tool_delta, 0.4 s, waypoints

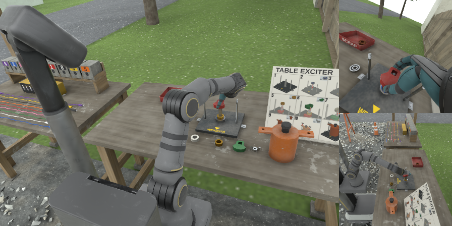R 160 585 944, -38 91 18, 42 -1 91, 49, tips 13 9 104, 20 70 105, 5 71 105. Base. Camera 1532, -7 54 84, 99 13 0

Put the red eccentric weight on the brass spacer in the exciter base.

R480499543500500500485t502525495i499487498m500487497 B500500500
